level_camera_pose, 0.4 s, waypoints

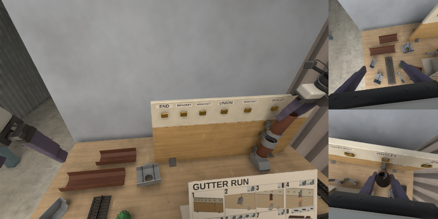R 510 329 450, -3 94 33, 99 0 10, 48. L -313 264 197, -4 94 34, 99 0 11, 128. Base. Camera 656, 0 54 84, 100 0 0
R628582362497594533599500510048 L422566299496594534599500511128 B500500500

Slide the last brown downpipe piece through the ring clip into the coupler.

R628583362497594533599500510043
